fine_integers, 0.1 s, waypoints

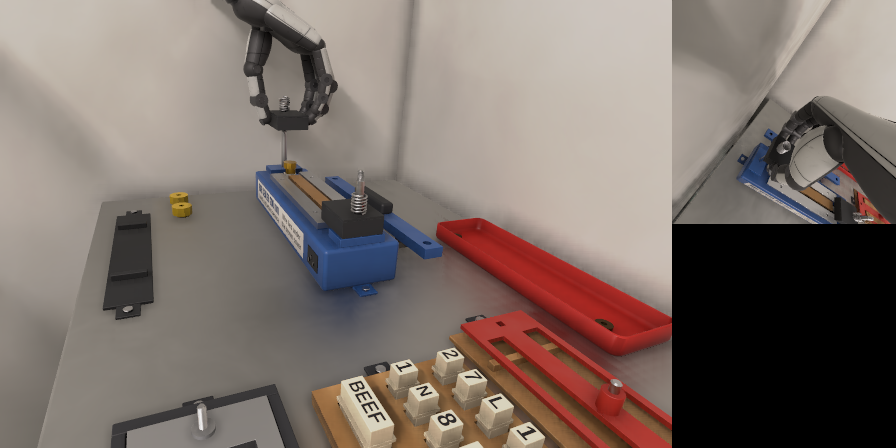R 726 185 164, 0 1 -100, 95 -30 0, 49, tips 21 31 177, 29 101 178, 6 101 178, -18 100 173, -39 99 155. Base. Camera 270 -430 266, 64 67 -38, 73 -68 5
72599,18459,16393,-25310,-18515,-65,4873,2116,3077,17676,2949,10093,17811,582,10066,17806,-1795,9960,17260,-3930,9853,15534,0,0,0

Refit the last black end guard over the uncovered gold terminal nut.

72651,18470,15589,-25271,-18530,-54,3451,2091,4898,17320,2991,9040,17613,543,9595,17674,-1760,9729,17260,-3914,9904,15531,6,1,5
